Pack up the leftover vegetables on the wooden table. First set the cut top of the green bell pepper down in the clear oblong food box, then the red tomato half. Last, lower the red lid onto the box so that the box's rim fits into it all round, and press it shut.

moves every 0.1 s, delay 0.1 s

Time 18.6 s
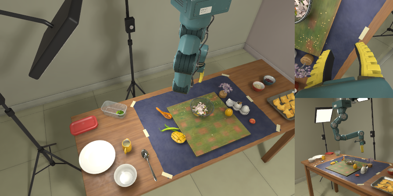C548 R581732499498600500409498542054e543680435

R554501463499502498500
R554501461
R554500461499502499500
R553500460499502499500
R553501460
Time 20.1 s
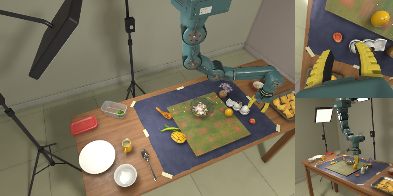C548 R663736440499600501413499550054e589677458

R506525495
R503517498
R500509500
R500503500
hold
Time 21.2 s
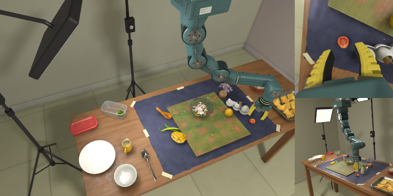C548 R666750437499600500413500550052e596676456

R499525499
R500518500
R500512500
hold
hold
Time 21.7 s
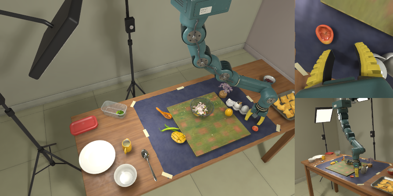C548 R665763437499600500413499550052e599676456

R500500500
hold
R500499500
R500495500
R500490499500501500500
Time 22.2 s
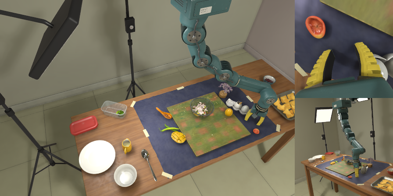C548 R665763437499600500413500550052e599676456

R500484493500502499500
R499482484500503500500
R499488475500504500500
R500496470500505500500
R498502468500506501500
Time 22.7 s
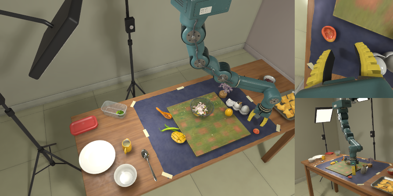C548 R665756429501600500416500555052e597676454

R499505470500506500500
R500510480500504500500
R499516491
R500515498
R500510500
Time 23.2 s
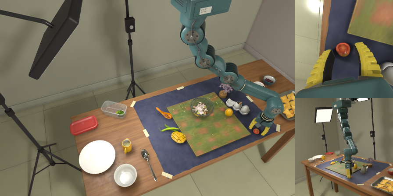C548 R665762418499600501420499560052e603672447

R500505500
hold
hold
hold
R500500501500500500473
hold
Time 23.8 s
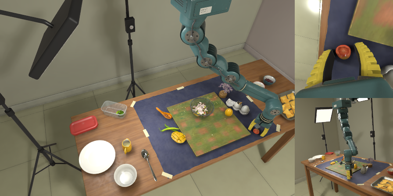C548 R665763418500600500420500560052e605671447

hold
hold
hold
hold
hold
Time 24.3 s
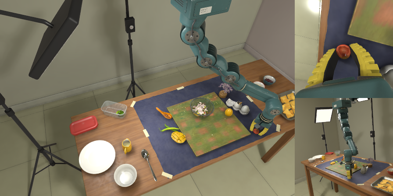C548 R665763418500600500420500560029e605671447

hold
R500495499
R500487499
R500475500
R500465501
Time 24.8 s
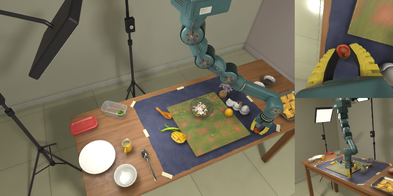C548 R665759418500600500420500560028e603672447

R497454504
R492447508
R480454521500499500500
R468467533500498501500
R458483542500497501500
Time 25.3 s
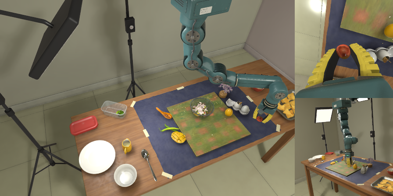C548 R659735424501600500420501560028e591676451

R456494544500497501500
R454500546501497501500
R455501546501497501500
R454501546501497501500
R454501546501497501500
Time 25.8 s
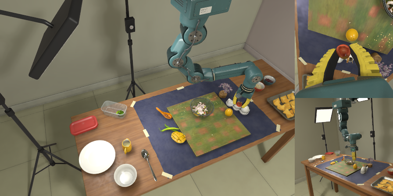C548 R634732448501600499417501555028e563683459

R455501546501497501500
R455501546501497501500
R454501545501497501500
R454501545501498501500
R455501546501498501500
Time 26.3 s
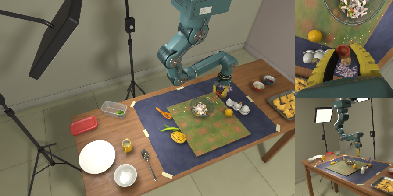C548 R609732473500600499414501551028e539682454

R454501546501497501500
R453501544501497501500
R451502542501498501500
R450502540502498501500
R447501538502497501500
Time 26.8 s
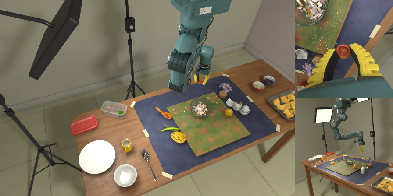C548 R584732496501600499412501547028e539679437

R444501533501497501500
R441501527501496501500
R439501517501496501500
R437501506501496502500
R436502495500496502500
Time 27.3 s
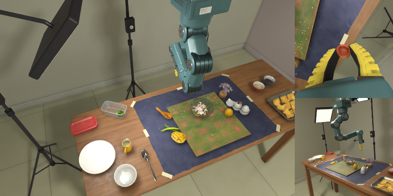C548 R553732510502600500409502541028e556679435

R437503486500497502500
R439504479500497502500
R441505473500497502500
R442505470500498501500
R443505468500498501500
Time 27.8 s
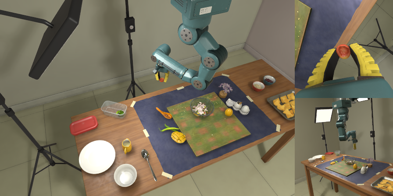C548 R520734500501600500407501536028e570679443

R444505466499497502500
R445505465499497502500
R446505465499498501500
R449505466499498501500
R456504471499498501500
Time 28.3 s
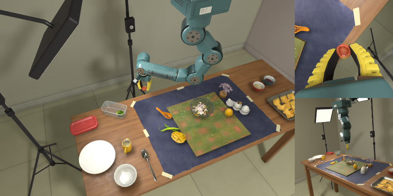C548 R491736481501600500405501532028e563683457

R464503477499498501500
R475503484
R485502489500499501500
R493501495
hold
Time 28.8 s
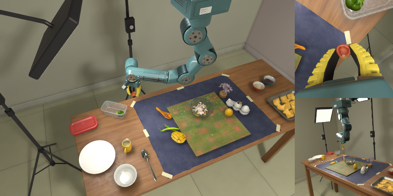C548 R477737472500600500404500529028e551685459

hold
hold
B500501500
B500508500
B500522500
B500538500
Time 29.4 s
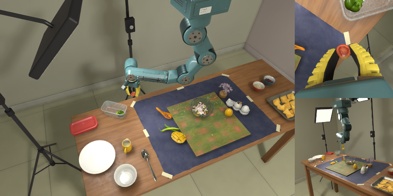C548 R476737472500600500404500529028e549685459

B500549500
B500555500
B500556500
B500551500
B500541500
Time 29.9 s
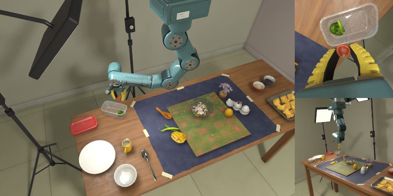C548 R451737461500600500404500529028e525685449

B500528500
B500512500
hold
hold
R500504500 B500501500
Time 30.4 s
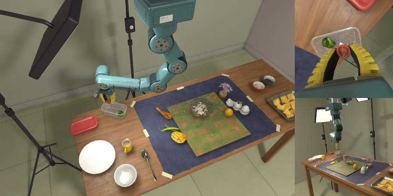C548 R440737456500600500404500529028e513685444

R500510500
R501518501
R502525502
R501528502
R500528501
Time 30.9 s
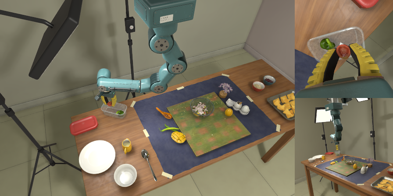C548 R440745457500600500404500529028e513686444

R500528501
R499525500
R499520500
R500514500
R500510500
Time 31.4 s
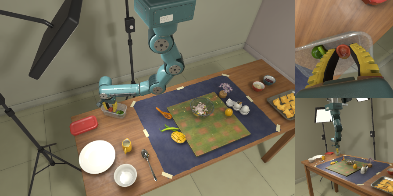C548 R439759457500600500404500529028e512688444

R500508500
hold
R500501500
hold
hold
R500500500500500500509
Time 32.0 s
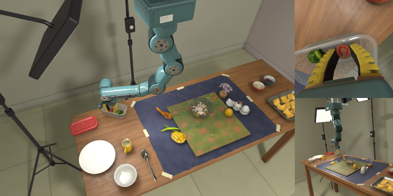C548 R439762457500600500404500529028e511688444

hold
hold
hold
hold
hold
R500494500
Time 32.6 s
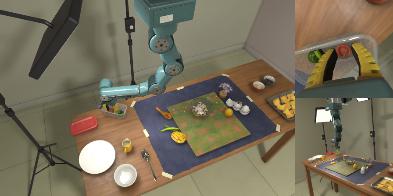C548 R439762457500600500404500529038e511688444

R500487500
R500475500
R499465500500500500540
R496457497500500500540
R492455494500497499540
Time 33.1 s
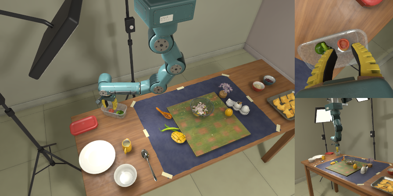C548 R439750457499600500404499529044e513687444

R489467492500486499540
R487484491500473499529
R486495489500467499500
R484498489500466500500
R483500488500466500500
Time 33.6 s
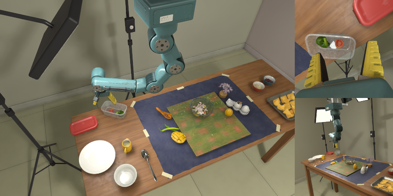C548 R433738452500600500401500489092e508685443

R483501488500466500500
R482502487500466500500
R482503487500467500500
R482503487500467500500
R481503487499466500500
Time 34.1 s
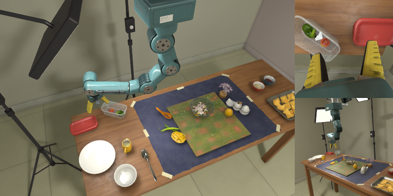C548 R423739445500600501427501432092e499684441

R481504486499466500500
R480505485500466500500
R480505485500466500500
R479505486500466501500
R480506486500467501500
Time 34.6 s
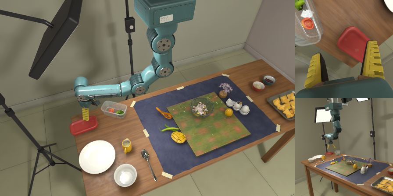C548 R412741437500600500483500401092e488682438

R482506486500469500500
R484504489500473500500
R488503491500478500500
R492502494500485500500
R495502496499491501500
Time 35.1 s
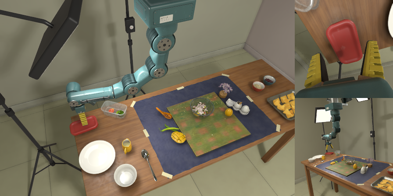C548 R404744431500600501530501405092e478679435

R497501499499495501500
R500500500500499500500
hold
hold
R498506499500500499500
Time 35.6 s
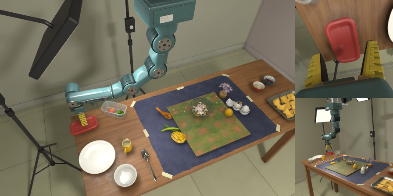C548 R403744430500600500538500408092e477679434

R495513498501500498500
R492521497502500496500
R491527496502500496500
R494528498501501498500
R500525500
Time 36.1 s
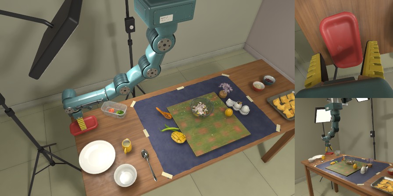C548 R399755429506600503538500408092e469676432

R502520501500500500500
R500513500
R499506500
hold
hold
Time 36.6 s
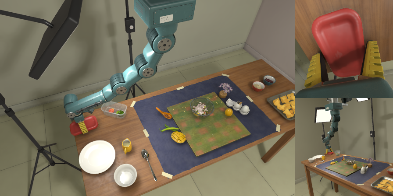C548 R400762429506600503538500407092e465675430

hold
R500500500500500500491
hold
hold
hold
R500498500
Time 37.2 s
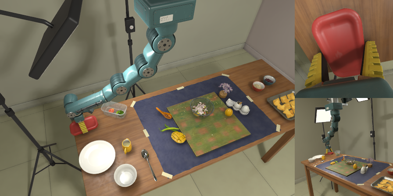C548 R400762429506600503538500407087e465675431

R500494500
R500494500
hold
R500499500
hold
